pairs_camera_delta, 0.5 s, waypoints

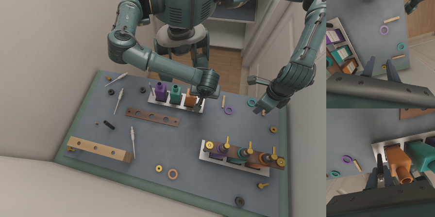R 179 -58 730, 15 14 98, -97 -17 17, 16. L 374 -4 623, 10 39 91, 69 -69 22, 32. Base. Camera 783, -9 -39 -91

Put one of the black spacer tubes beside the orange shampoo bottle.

R: position x=+1 y=+3 z=+7 rotation rx=-0.1 ry=+0.1 rz=+0.0 grip=-5 | L: position x=+0 y=+0 z=+0 | base forward=+0 left=+0 turn_left=+0.0
